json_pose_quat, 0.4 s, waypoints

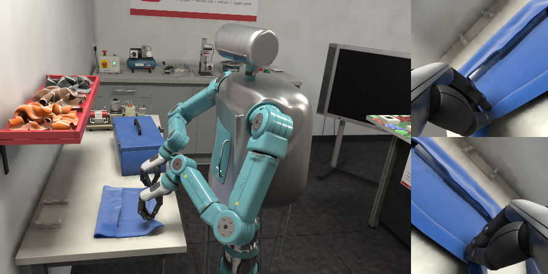R 366 -124 44, 1 0 -100, 100 -2 1, 0, tips 14 40 124, 21 44 123, 5 49 125. L 376 77 43, 1 0 -100, -100 2 -1, 0, tips 16 -40 123, 21 -55 125, 4 -53 124. Base. Camera 441 1133 768, -21 -91 -37, -98 20 6
{"right": {"position": [0.366, -0.124, 0.044], "rotation": [0.005, 0.714, 0.700, 0.002], "gripper": 0.000, "thumb": [0.014, 0.040, 0.124], "index": [0.021, 0.044, 0.123], "middle": [0.005, 0.049, 0.125]}, "left": {"position": [0.376, 0.077, 0.043], "rotation": [0.003, -0.702, 0.712, -0.003], "gripper": 0.000, "thumb": [0.016, -0.040, 0.123], "index": [0.021, -0.055, 0.125], "middle": [0.004, -0.053, 0.124]}, "base": [0.000, 0.000, 0.000]}

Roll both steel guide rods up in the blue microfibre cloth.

{"right": {"position": [0.399, -0.124, 0.069], "rotation": [0.004, 0.711, 0.704, 0.008], "thumb": [0.017, 0.060, 0.116], "index": [0.019, 0.035, 0.119], "middle": [0.005, 0.043, 0.122]}, "left": {"position": [0.407, 0.076, 0.070], "rotation": [0.007, -0.703, 0.712, -0.006], "thumb": [0.017, -0.055, 0.117], "index": [0.020, -0.044, 0.120], "middle": [0.005, -0.049, 0.123]}, "base": [0.001, 0.000, 0.000]}
